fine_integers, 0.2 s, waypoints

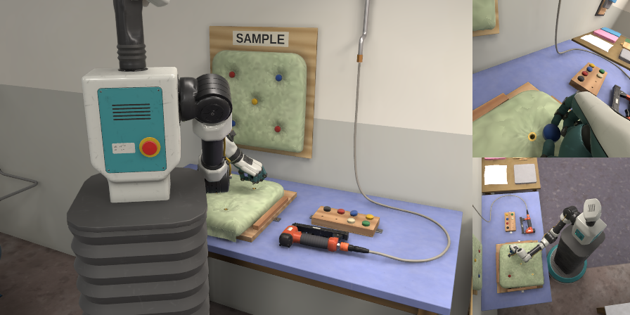R 545 -368 82, 33 -10 -94, -27 -96 0, 12, tips 17 28 106, 18 64 108, 6 44 67, -10 42 60, -22 41 55. Base. Camera -1101 -129 749, 94 -10 -32, -11 -99 -1
54458,-36751,8154,30170,-4169,5305,1163,1724,2782,10585,1752,6448,10778,631,4441,6723,-989,4159,6036,-2162,4064,5469,0,0,0

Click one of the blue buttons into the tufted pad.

55021,-36962,8021,30167,-4169,5299,915,1696,2836,10545,1763,6141,10666,633,4440,6704,-1001,4201,5949,-2127,4066,5483,3,2,0
